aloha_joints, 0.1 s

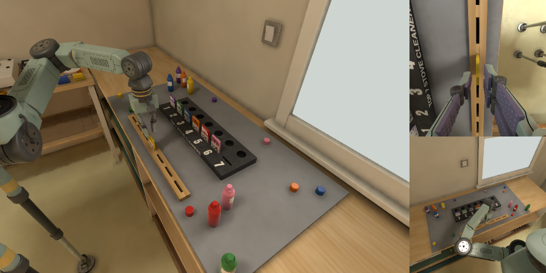R joints -68 106 76 125 69 92 32, 600 18 121, 0 0 -100, -100 1 0, 20. Torso joints 619. Base. Camera 431 -614 606, 43 64 -64, 84 -54 2
[-1.195, 1.844, 1.330, 2.177, 1.208, 1.603, 0.556, 0.17, 0.619, 0.000, 0.000, 0.000]

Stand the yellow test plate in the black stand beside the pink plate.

[-1.194, 1.834, 1.352, 2.186, 1.228, 1.590, 0.552, 0.17, 0.618, 0.000, 0.000, 0.000]
